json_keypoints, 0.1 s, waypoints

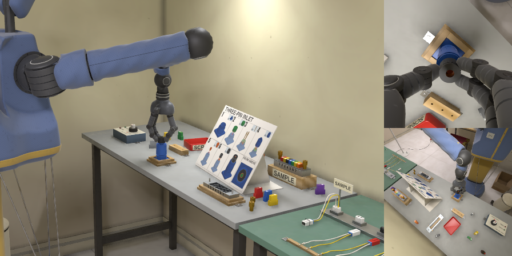R 690 -142 120, 1 3 -100, -44 90 2, 22, tips 0 -22 176, 15 22 178, -15 22 178. Camera -1012 -2245 859, 65 72 -25, 75 -66 1
{"arm": {"points": [689.3, -145.3, 239.6, 699.4, -160.5, 119.1, 681.0, -123.1, 120.1], "thumb": [0.0, -22.4, 175.9], "index": [15.2, 21.9, 177.7], "middle": [-15.2, 21.8, 177.6]}}

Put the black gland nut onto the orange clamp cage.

{"arm": {"points": [688.6, -145.0, 237.5, 693.1, -155.4, 117.2, 687.7, -128.5, 117.9], "thumb": [0.0, -2.0, 167.7], "index": [15.2, 4.4, 171.3], "middle": [-15.2, 5.5, 171.9]}}
